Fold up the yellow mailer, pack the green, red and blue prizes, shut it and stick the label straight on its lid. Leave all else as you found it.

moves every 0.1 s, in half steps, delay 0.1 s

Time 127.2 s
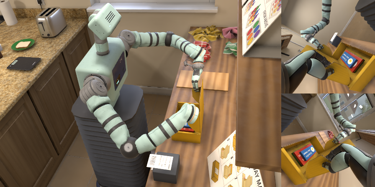C539 R537746490521596517518479596000t513533603i517542604m503543604e461730438 L550746541510596476529520593000t514467603i517458604m504457604e521715637

R503500510507524509500 L498498494499476511500t500479490
R502500508507524509500 L498498494498476509500
R502498508506524507500 L498498494498476509500
R503498510507524509500 L498498494499476511500
R503500510507524509500e497510505 L498498492499476511500
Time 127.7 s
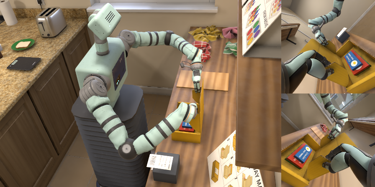C539 R538745492517597517541477588000t512533603i517542604m503543605e459731437 L550746540507597477505523597000t513467603i517458604m504457603e521714638

R502500508506524507500e497510505 L500498494498478509500
R500498506504514505500e499506502 L499498496499488504500
L498498499499496502500
hold
hold
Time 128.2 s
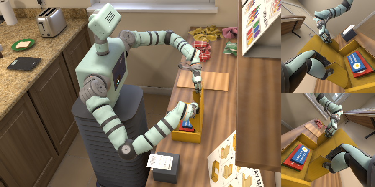C539 R538745493515597518554477581000t512533603i517542604m503543605e458732437 L550746538504597476491524597000t513467603i517458604m504457603e521713639

R490500503498492492500 L493498504500512492500
R482502501496484487500 L486500508498520484500
R476504503495486483500 L479504508495516483500
R474508505495492481500 L477506506495510481500
R477508506497494480500 L477506506494506479500
